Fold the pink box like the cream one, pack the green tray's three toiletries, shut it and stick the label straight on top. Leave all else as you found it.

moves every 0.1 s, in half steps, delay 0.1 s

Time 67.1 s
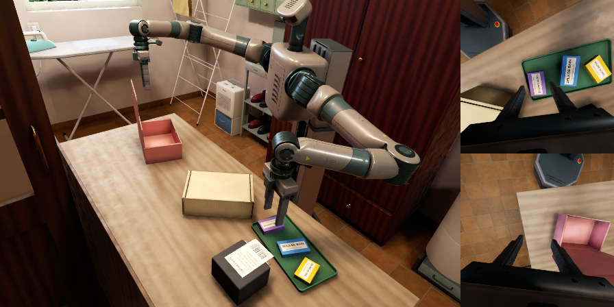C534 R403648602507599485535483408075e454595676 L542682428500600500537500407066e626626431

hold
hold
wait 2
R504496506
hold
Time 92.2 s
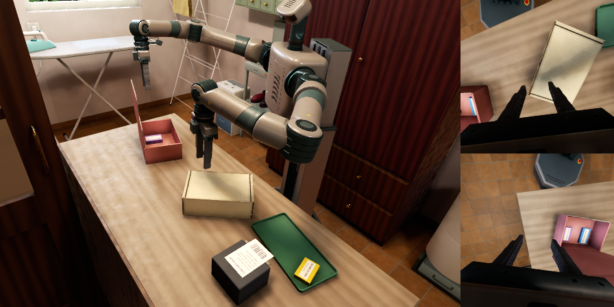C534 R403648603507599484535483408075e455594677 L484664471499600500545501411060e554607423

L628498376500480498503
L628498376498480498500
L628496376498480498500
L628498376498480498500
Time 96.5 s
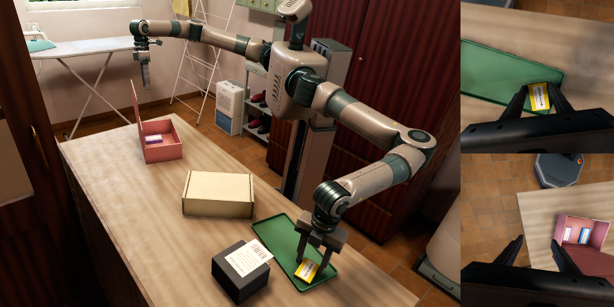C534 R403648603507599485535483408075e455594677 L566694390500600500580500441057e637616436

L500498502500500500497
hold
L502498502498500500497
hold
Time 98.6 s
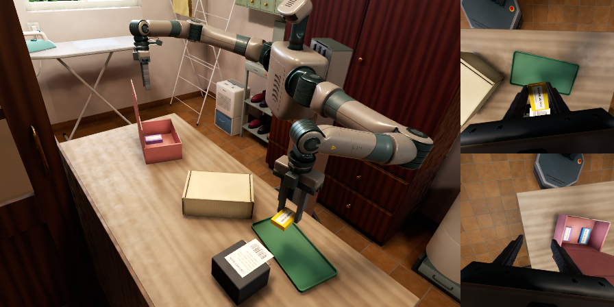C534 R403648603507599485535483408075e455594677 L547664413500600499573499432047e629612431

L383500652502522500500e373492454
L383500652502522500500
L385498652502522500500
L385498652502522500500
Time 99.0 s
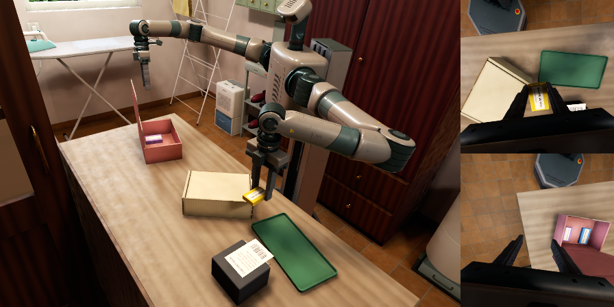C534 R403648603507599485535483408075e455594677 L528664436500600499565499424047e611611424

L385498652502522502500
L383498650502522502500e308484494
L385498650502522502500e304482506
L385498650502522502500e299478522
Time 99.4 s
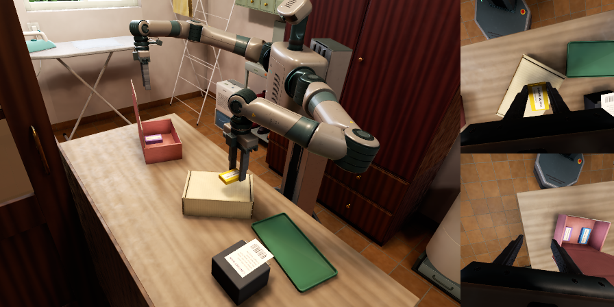C534 R403648603507599485535483408075e455594677 L509664459500600499555499417047e583609420

L387498650500520500500
L385498650500520502500
L384498648500518502500
L384498648502518502500
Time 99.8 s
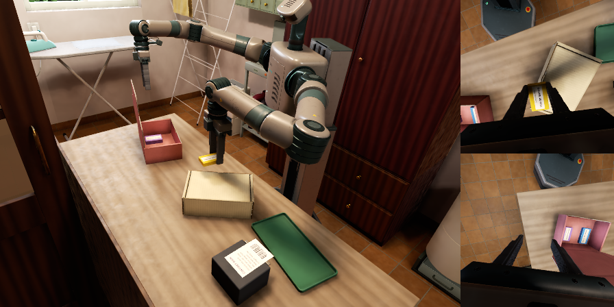C534 R403648603507599485535483408075e455594677 L491664482501600499545499411047e551606424

L386498648502514502500e323492594
L386498648502512502500e333488605
L386498648
L384498648500504502500
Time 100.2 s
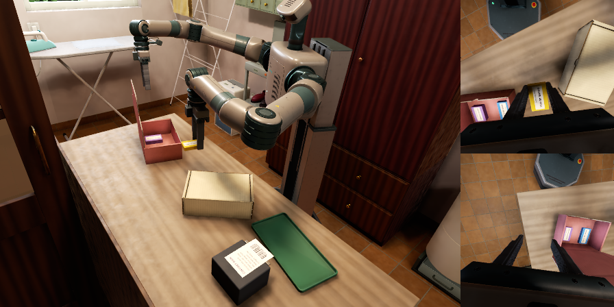C534 R403648603507599485535483408075e455593677 L472664505500600500537499407047e522604437

L384498646
L384498646
L386502646
L390506639e400500647
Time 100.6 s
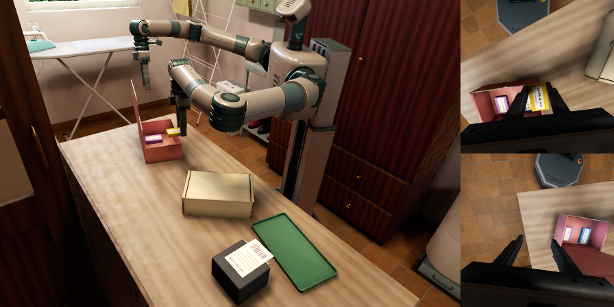C534 R403648603507599484535483408075e455594677 L453664528501600499536499407047e499603458

L415524609
L444538570
L473536531
hold
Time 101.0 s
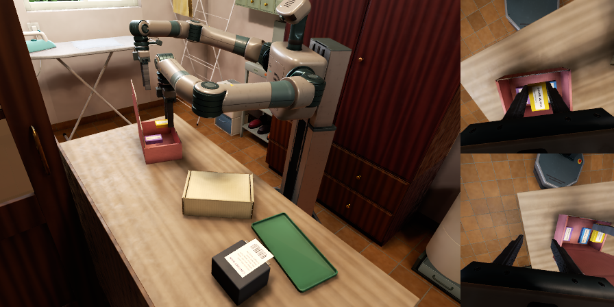C534 R403649603507599484535483408075e455594677 L438667547501600499536499407047e486604477

hold
hold
hold
hold
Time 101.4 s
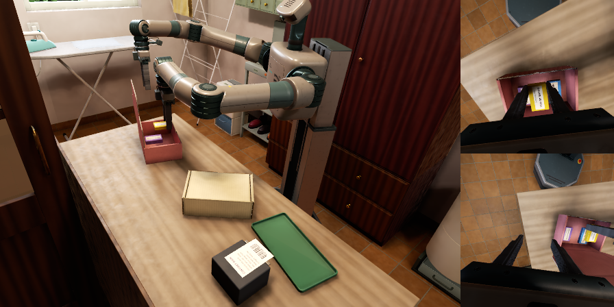C534 R403648603507599484536483408075e455594677 L437670549500600500536500407047e485606479

hold
L502500496
hold
L504500496
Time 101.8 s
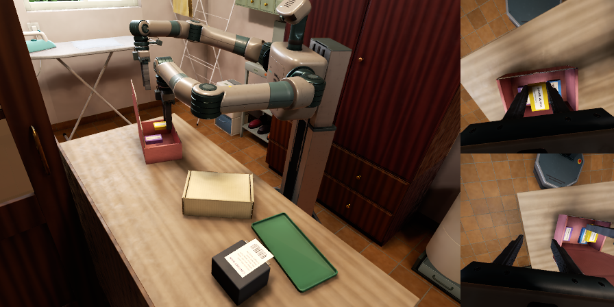C534 R403648603507599484535483408075e455594677 L436670548500600500536500407047e485606479

hold
hold
hold
L504520498
L504542500
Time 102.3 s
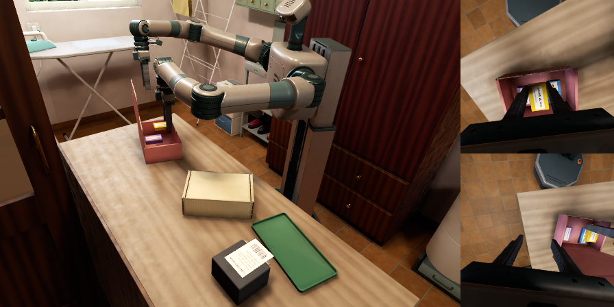C534 R403648603507599484535483408075e455594677 L437670548500600500536500407047e485606478

L506570500
L504586500
L502596500
L502596498e500556504
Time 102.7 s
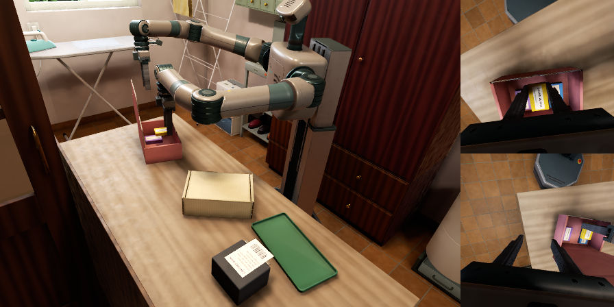C534 R403648603507599484535483408075e455594677 L437679548500600500536500407047e485611478

L502578500e502544502
L502556498e500530504
L504530500
hold
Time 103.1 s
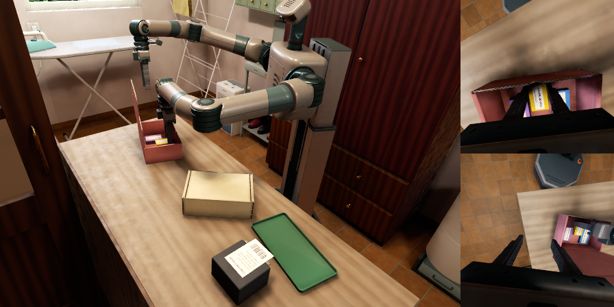C534 R403648603507599484535483408075e455594677 L437693548500600500536500407047e485619478

hold
hold
L502498500500500500509
hold
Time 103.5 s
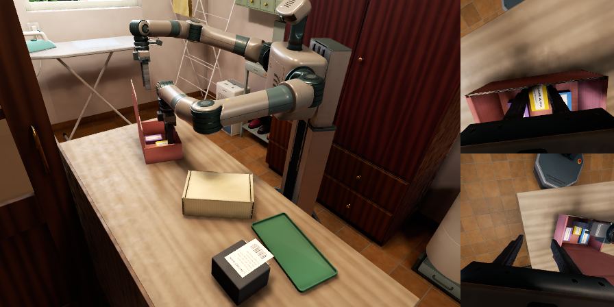C534 R403648603507599484535483408075e455594677 L437694548500600500536500407047e485620478

hold
hold
L502494498
L502472498
L502444498
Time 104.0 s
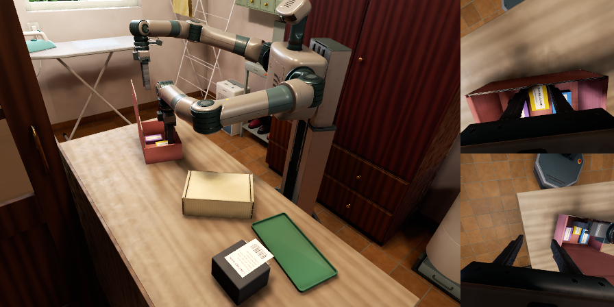C534 R403648603507599484535483408075e455594677 L437694548500600499536500407056e485620479

L502402498
R504496498500498502500 L502372494500502500503
R504490486502492506500 L503354480500508502500e508416486
R505482470504482512500 L503350460496514504504
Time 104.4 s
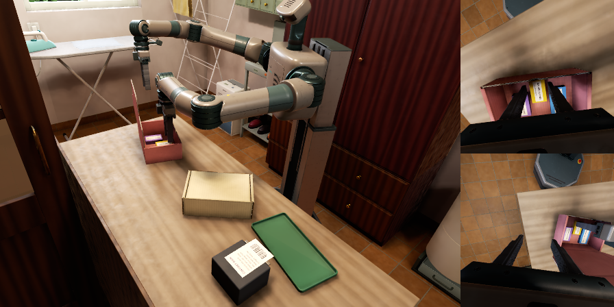C534 R403648603507599484536483408075e455594677 L437683548500600500536500407059e485613478

R506468444505474518500 L502358432492526508500
R508460424507468522500 L501372406490536512505
R507452414507464526500 L501382388488544516500
R505452408509462526500 L500388380487550518505
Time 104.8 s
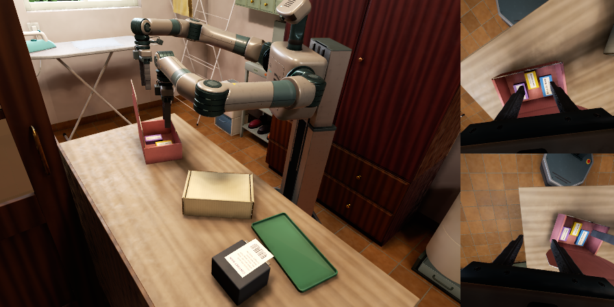C534 R403645597501599487547488413075e454591673 L437660540496600497525498403068e489600472

R497456406509460528500 L492392378485552518500
R487464406509460528500 L480400381483552519500e558452438
R471476407507460528500 L445424392485548518500e541468459
R461490413507462526500 L413450407486544516500e517484483
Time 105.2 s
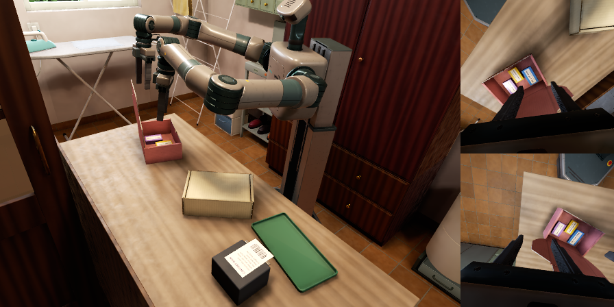C534 R403638582489599491566500425075e452586661 L436643521484598493497492400073e499591460

R460498429507466524500 L404476433490532512500
R464502447507472522500 L415492455492520508503
R477500469502480516500 L445498478
hold
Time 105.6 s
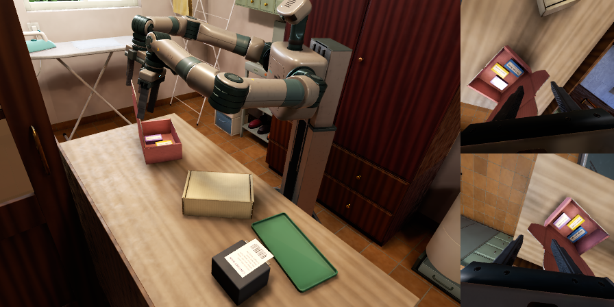C534 R397637569477597491578513439075e451585650 L422637507475597491478486403076e501589458

hold
hold
R502498502500500500500
hold
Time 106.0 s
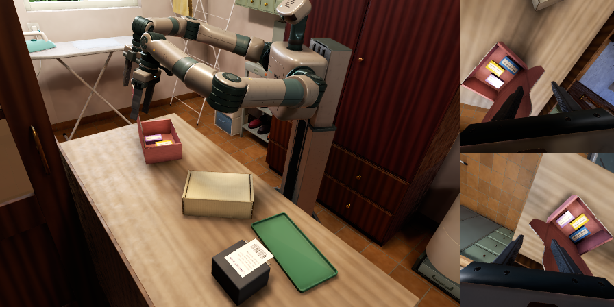C534 R396637567474596490581516443075e451585649 L419637506474596490477484404076e500589459

hold
hold
R504498502
hold
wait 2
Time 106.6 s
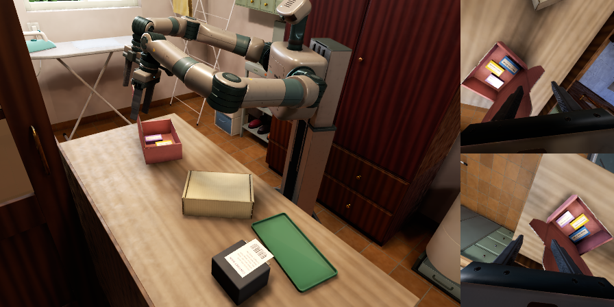C534 R396637567474596491581516443075e451585649 L419637506474596490477484404076e500589459

hold
hold
L502498504
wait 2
R502524502e496510494 L502524504
R502550502e494524500 L502550504
R502574502e492536504 L502574504
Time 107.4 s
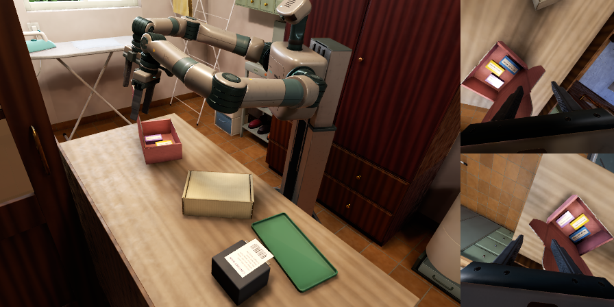C534 R396639567474596491581516443075e451585649 L419638507474596490477484404076e500590459

R504578500500504498500 L502578504502496498500
R514558494498526488500 L506560516510474492500
R528534487495552476497 L513534528519448483496
R537510483497576466500 L517510537525424475500
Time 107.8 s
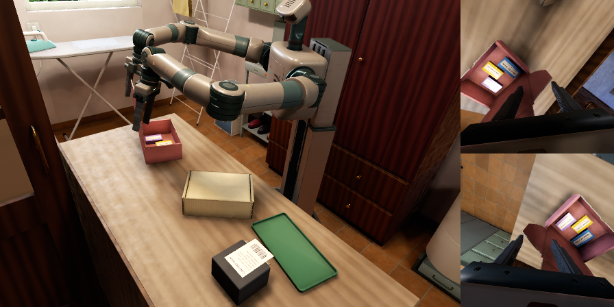C534 R396650567477597492577513438075e450590650 L419650508477597491483487402076e499596459

R539498483499586462488 L517498539525414471488e460500553
R534494485503582464500 L515494536521416471500
R526494485503572470460 L509492530515428476460
R518494489503548480460 L507492520510450484460
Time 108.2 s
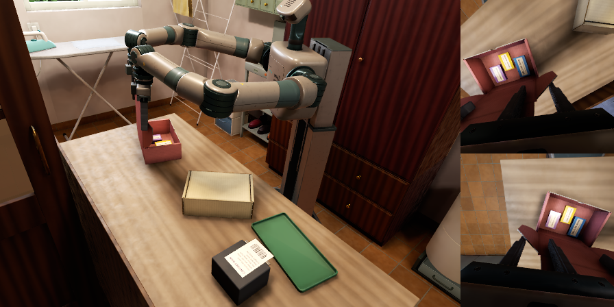C534 R401651565494600498544501410046e450591640 L421651513494600497526499404046e494597465

R512496494504526490470 L504494512506474492470
hold
L502496504500498500500
hold
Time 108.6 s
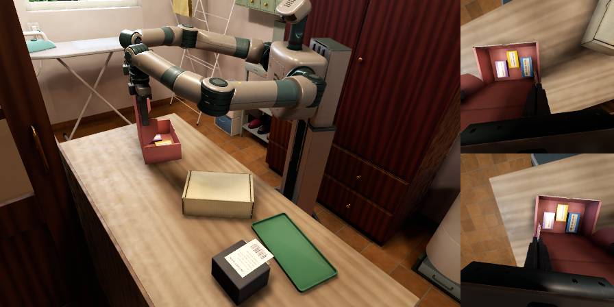C534 R403650564501600500529500404002e450592634 L421650514500600500542500409002e492597468

R504498502498500502500 L504496504498500502500
R512500506496500512500 L512498506496500512500
R522502509491500524500e498492566 L522502509491500522500
R534506513487500536500 L534506513487500536500
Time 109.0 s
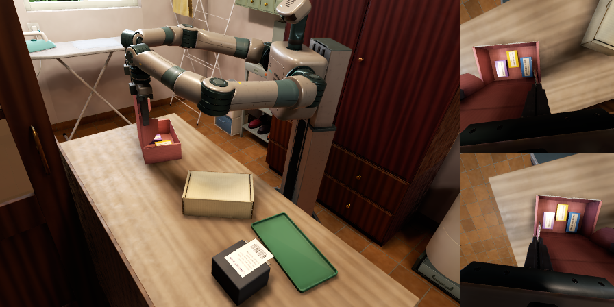C534 R403651564498600499529500404002e450592635 L422651514497600499542500409002e492597468

R543510517483500545500 L543510517483500545500
R549516521482500553500 L549516519480500553500e539502451
R551524522478500559500 L551522520478500559500
R553532522476500563500 L553530520476500563500
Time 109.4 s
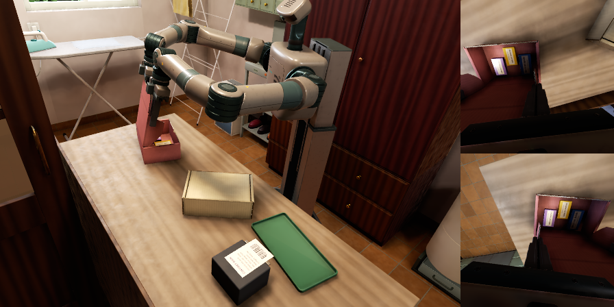C534 R409652566473596490529498404002e451590652 L428652517473596489542502409002e499597459

R553538520476500565500 L551536518476500563500
R549540519478500561500 L547538517478500561500
R540540515480500555500 L540538513480500555500
R530532511483500543500 L530530511485500542500
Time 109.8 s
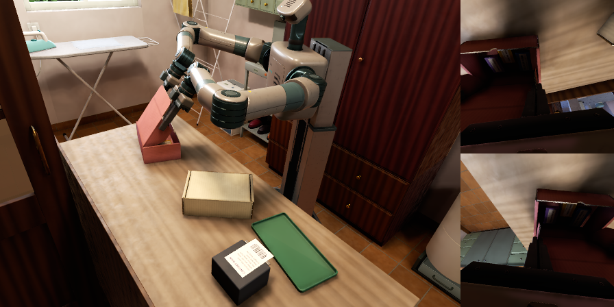C534 R417658569442578478531496405002e452594667 L436658520442578478540504409002e502601455

R518520505489500526500e498536510 L518518507491500526500
hold
hold
L502498502500500502500
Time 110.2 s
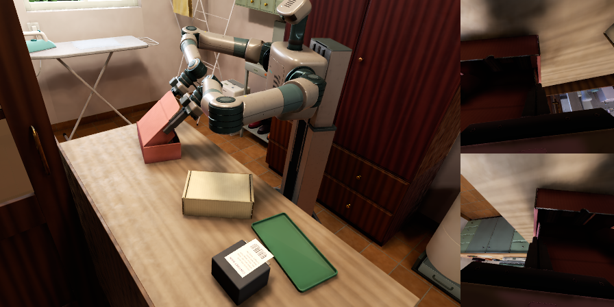C534 R419662570431568474531495405002e452601670 L438662521431567474540505408002e500606456

R502498500
hold
L502496502
R502498500498500500516
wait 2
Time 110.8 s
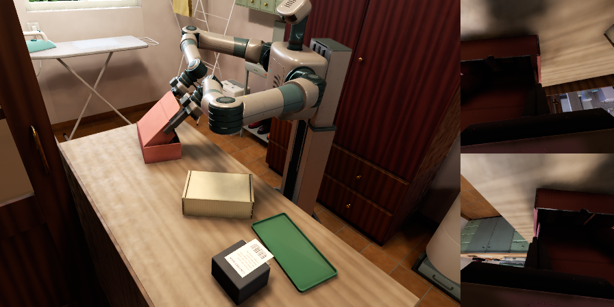C534 R420662570431567474531495405010e452601670 L438662521431567474540505408002e500607456

hold
R506496504
R528490511500498494500
R555482524500496486500
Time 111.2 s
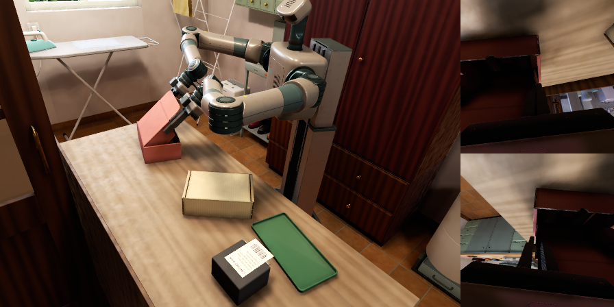C534 R420662570431567473531495405018e452601670 L438662521431567474540505408002e500606456

R575474542497492474500
R578470562497490464500e535464589
R539466581497488458500
R487462590497488460500
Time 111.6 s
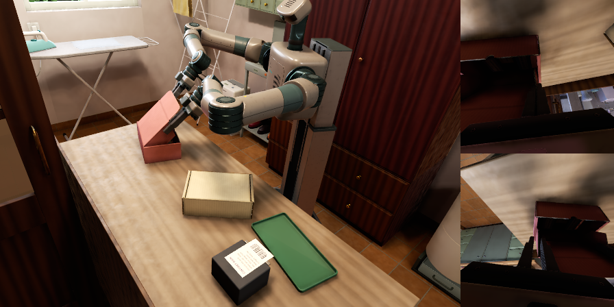C534 R430658577442576470534489407018e454598678 L438662521431567474540505408002e500606456

R428456566497490462500
R391450525495490466500
R381450474495490462500
R392454435495488456540
